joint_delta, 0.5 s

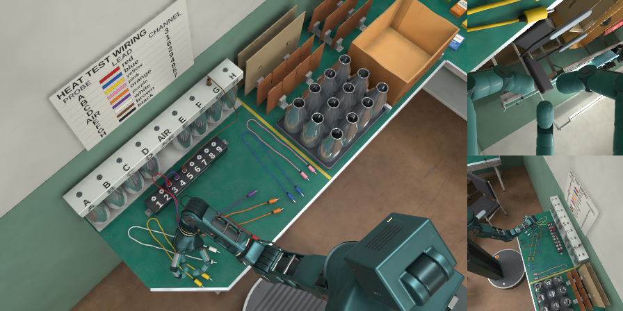R joints -7 21 89 23 -104 -132, 416 188 86, -52 63 -58, -65 14 74, 26, tips 0 -21 136, 19 11 137, -19 11 137. Torso joints 646. Base. Camera 190 252 1505, 24 -30 -92, -77 -64 1

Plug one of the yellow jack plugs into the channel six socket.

R372512492292496211501t500500500i500500500m500500499 B500500500
